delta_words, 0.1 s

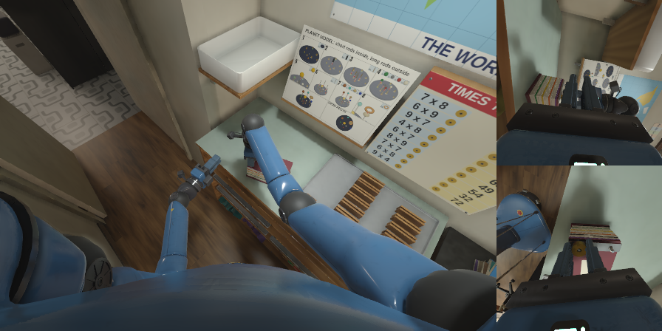R 15 742 482, 0 100 0, 18 0 98, 27. L -132 718 471, 56 0 83, -1 -100 0, 13. Base. Camera 857, 0 85 52, 100 0 0

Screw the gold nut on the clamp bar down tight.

R right 1 cw 26 close 27 L right 1 B500500500
